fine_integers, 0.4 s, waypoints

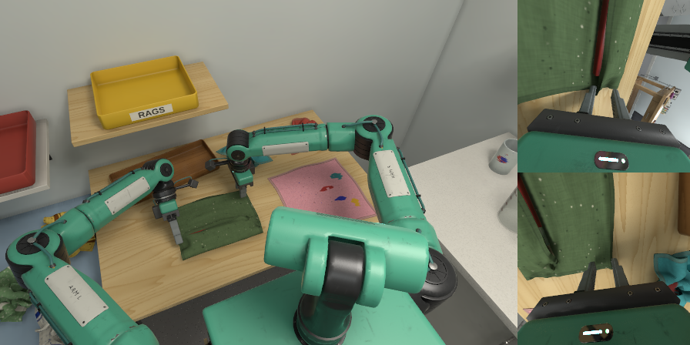R 618 -74 32, 2 0 -100, 100 -1 2, 30. L 518 165 30, -67 1 -75, -75 0 67, 30. Base. Camera -68 157 921, 61 -27 -74, -39 -92 1
61817,-7432,3169,22159,22047,241,2995,51830,16470,2952,17953,-18010,-6909,2968,0,0,0

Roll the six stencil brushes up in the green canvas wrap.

61825,-7433,3166,22159,22048,241,2995,51697,16536,2952,17895,-17957,-6939,2967,4,0,-1
